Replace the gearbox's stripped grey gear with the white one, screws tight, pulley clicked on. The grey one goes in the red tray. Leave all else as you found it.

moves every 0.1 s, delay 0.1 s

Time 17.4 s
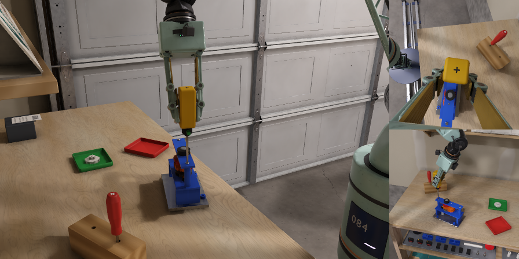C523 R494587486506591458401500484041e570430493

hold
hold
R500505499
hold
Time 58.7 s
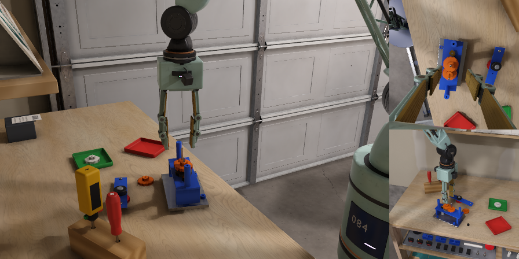C523 R490613503498600501401498484065e560435487

hold
hold
hold
hold
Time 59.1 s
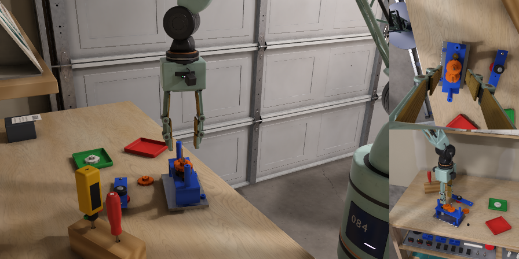C523 R491613502500600500401500484065e561434487

R500508499
R501518499
R500529499
R500534500
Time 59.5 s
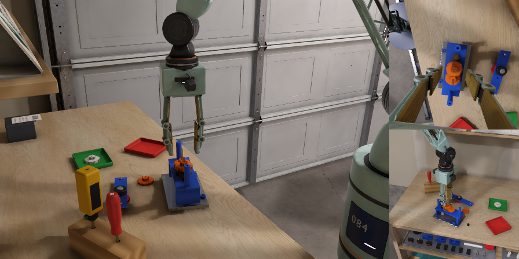C523 R492619501500600500401500484065e557436488

R500529500
R500518500
R501507500
hold
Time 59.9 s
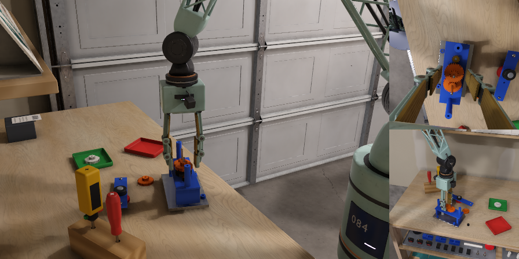C523 R491630501501600500401500484065e548442490

R500500500
R500500500500500500470
hold
hold
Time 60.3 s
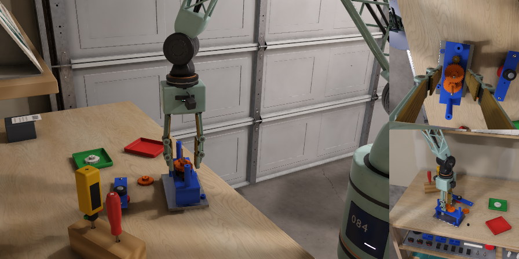C523 R492630501500600500401500484065e548442490

hold
hold
hold
hold
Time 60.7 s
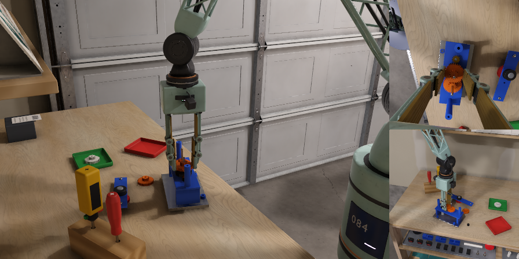C523 R492630501500600500401500484048e548442490

hold
R500492500
R500482500
R499469499
R496464498
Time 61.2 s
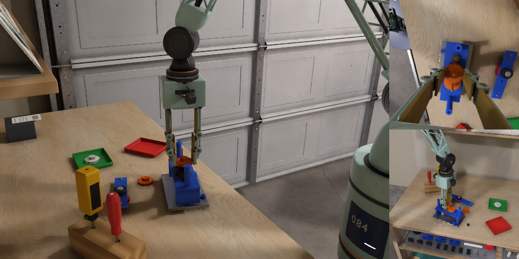C523 R492624501500600500401500484048e551440489

R486471493
R475484488
R463497483
R458506480500500500500
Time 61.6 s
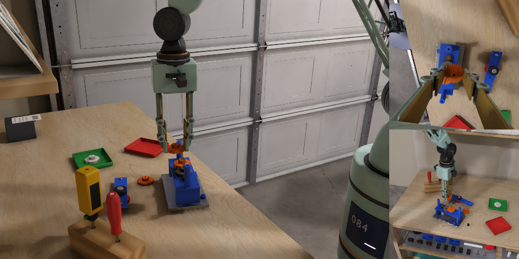C523 R484614498501600500401501484048e557436485

R459518480
R464529483
R474539488
R485546493
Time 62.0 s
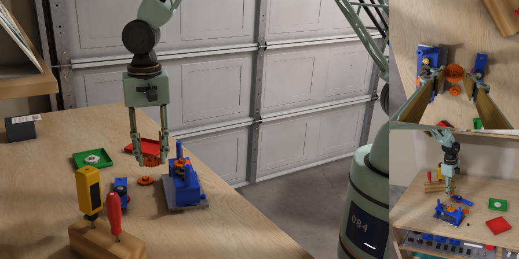C523 R467623491502600501401502484048e542445482

R493550497
R498550499
R501545500
R501536500
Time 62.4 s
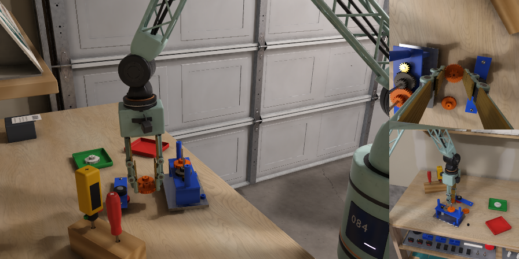C523 R464644489501600500401501484048e527458482

R501525500
R501515500500500501517
hold
R500501500
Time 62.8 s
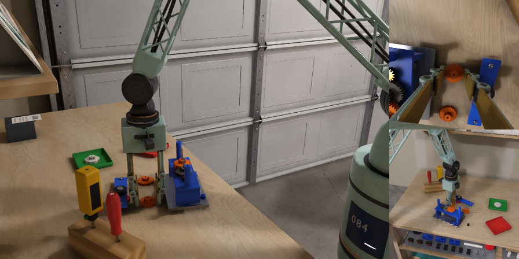C523 R464653489500600500401500484054e520465483

hold
hold
hold
R500492500
R500481500
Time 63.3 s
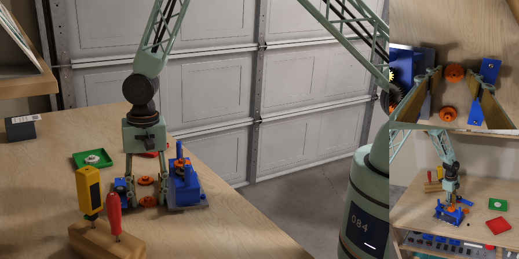C523 R464653489500600500401500484065e520465483

R501465500
R500455500
R501449501
R503449503
